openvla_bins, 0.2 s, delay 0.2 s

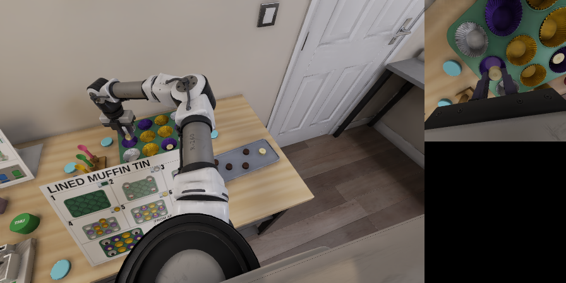R -362 -30 771, 1 61 79, 100 -2 0, 28. Base. Head -16 52. Camera 668, 0 -61 -79

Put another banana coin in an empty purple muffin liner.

128 128 129 128 128 128 61 128 128 128 128 128
